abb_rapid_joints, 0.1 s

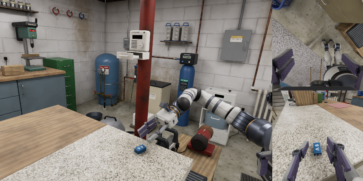R joints 150 58 72 115 -117 -39 -127, 582 -162 63, 82 38 -43, 41 -91 -2, 50. L joints 170 41 75 88 -47 -115 51, 365 220 125, -12 0 -99, 0 -100 0, 120. Torso joints 322. Camera 756 445 432, -19 -94 -27, -98 18 4
T_ROB_R: MoveAbsJ [149.7,57.6,72.3,114.6,-116.9,-39.4,-127.1], vmax, fine, tool0;
T_ROB_R: g_MoveTo 49.9;
T_ROB_L: MoveAbsJ [169.6,41.1,75.3,88.0,-46.7,-114.8,51.2], vmax, fine, tool0;
T_ROB_L: g_MoveTo 120.0;
Set_torso [322.5];

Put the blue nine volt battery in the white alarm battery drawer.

T_ROB_R: MoveAbsJ [147.3,61.6,71.5,115.3,-119.5,-30.6,-131.5], vmax, fine, tool0;
